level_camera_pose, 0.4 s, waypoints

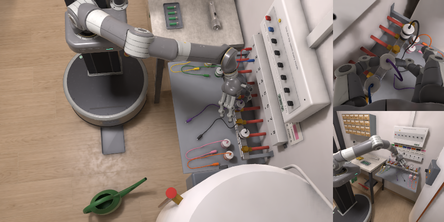R 441 1430 506, 39 73 -56, -79 -4 -61, 32, tips 0 -32 158, 30 95 177, 0 24 159, -30 94 176. Base. Camera 1597, 6 95 31, 100 -6 0
R610857376539573444421496439032t500500500i500500500m500500500r500500500 B500500500

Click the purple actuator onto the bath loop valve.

R610862376539573444421496439018t500521489i500501500m500466480
